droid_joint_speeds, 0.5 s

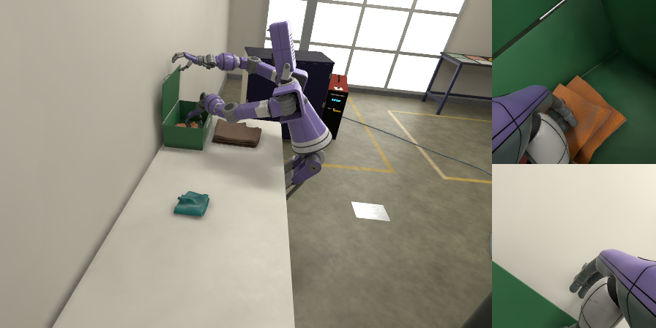R joints 125 35 -95 63 60 1 36, 792 -119 409, 73 39 -56, 49 27 83, 50, tips 15 14 124, 21 79 125, 4 79 125, -12 80 122. L joints 95 0 -74 52 38 -73 60, 646 -38 45, -14 -2 -99, -98 -13 14, 55, tips 15 -12 124, 21 -82 125, 4 -82 125, -12 -82 121. Torso joints 419. Base. Camera 43 1764 991, 11 -83 -54, -98 -18 9

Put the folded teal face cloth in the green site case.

[0.00, 0.00, 0.00, 0.00, 0.00, 0.00, 0.00, 0.48, 0.000, 0.000, 0.000, 0.000, 0.000, 0.000, 0.000, 0.000, 0.000, 0.000, 0.000, 0.000, 0.02, 0.00, 0.02, 0.00, 0.02, -0.03, -0.02, 0.43, 0.000, 0.000, 0.000, 0.000, 0.000, 0.000, 0.000, 0.000, 0.000, 0.000, 0.000, 0.000, 0.000, 0.000, 0.000, 0.000]
